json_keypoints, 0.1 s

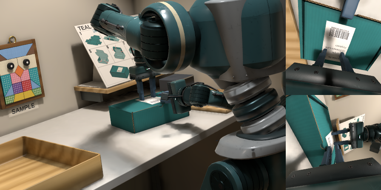R 441 16 878, 98 9 -16, 16 3 99, 12. L 548 25 869, 2 0 -100, -11 99 0, 42. Base. Camera -955 792 1273, 87 -43 -23, -47 -88 -12
{"right": {"points": [323.0, 5.6, 897.5, 438.3, 15.8, 862.3, 443.5, 16.8, 894.0]}, "left": {"points": [546.3, 24.7, 989.1, 545.0, 55.7, 869.1, 551.6, -6.0, 869.1]}, "base": [0.0, 0.0, 0.000]}

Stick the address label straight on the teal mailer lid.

{"right": {"points": [308.6, -11.6, 905.3, 423.9, -1.4, 869.8, 429.1, -0.4, 901.5]}, "left": {"points": [545.7, 25.4, 993.6, 543.1, 56.1, 873.5, 549.6, -5.7, 873.7]}}
